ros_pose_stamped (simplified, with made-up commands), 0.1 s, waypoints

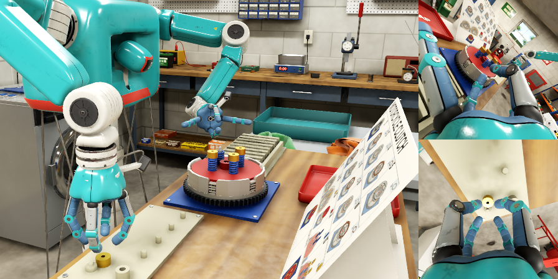R 335 -569 909, -1 0 -100, 29 -96 0, 34, tips 0 -23 123, 23 0 123, 0 24 123, -24 0 123. L 388 -44 979, 52 -85 1, 0 2 100, 12, tips 0 13 123, 96 0 109, 0 -13 123, -93 0 111. Base. Camera 657 -1074 1242, -26 92 -28, 96 28 2
right_pose: {position: {x: 0.3350, y: -0.5691, z: 0.9091}, orientation: {x: -0.990, y: -0.144, z: 0.005, w: 0.001}}
right_gripper: {position: 0.0336}
right_thumb: {thumb_x: 0.0000, thumb_y: -0.0233, thumb_z: 0.1231}
right_index: {index_x: 0.0234, index_y: 0.0000, index_z: 0.1231}
right_middle: {middle_x: 0.0000, middle_y: 0.0237, middle_z: 0.1230}
right_ring: {ring_x: -0.0238, ring_y: 0.0000, ring_z: 0.1232}
left_pose: {position: {x: 0.3879, y: -0.0435, z: 0.9787}, orientation: {x: 0.676, y: 0.195, z: 0.189, w: 0.685}}
left_gripper: {position: 0.0123}
left_thumb: {thumb_x: 0.0000, thumb_y: 0.0128, thumb_z: 0.1229}
left_index: {index_x: 0.0961, index_y: 0.0000, index_z: 0.1086}
left_middle: {middle_x: 0.0000, middle_y: -0.0129, middle_z: 0.1228}
left_ring: {ring_x: -0.0929, ring_y: 0.0000, ring_z: 0.1114}
base: {forward: 0.0000, left: 0.0000, turn_left: 0.000}

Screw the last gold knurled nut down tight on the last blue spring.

right_pose: {position: {x: 0.3358, y: -0.5702, z: 0.8948}, orientation: {x: -0.990, y: -0.144, z: 0.006, w: 0.001}}
right_thumb: {thumb_x: 0.0000, thumb_y: -0.0225, thumb_z: 0.1231}
right_index: {index_x: 0.0236, index_y: 0.0000, index_z: 0.1231}
right_middle: {middle_x: 0.0000, middle_y: 0.0241, middle_z: 0.1227}
right_ring: {ring_x: -0.0240, ring_y: 0.0000, ring_z: 0.1230}
left_pose: {position: {x: 0.3885, y: -0.0435, z: 0.9792}, orientation: {x: 0.674, y: 0.199, z: 0.193, w: 0.684}}
left_gripper: {position: 0.0116}
left_thumb: {thumb_x: 0.0000, thumb_y: 0.0124, thumb_z: 0.1232}
left_index: {index_x: 0.0957, index_y: 0.0000, index_z: 0.1089}
left_middle: {middle_x: 0.0000, middle_y: -0.0128, middle_z: 0.1229}
left_ring: {ring_x: -0.0952, ring_y: 0.0000, ring_z: 0.1091}
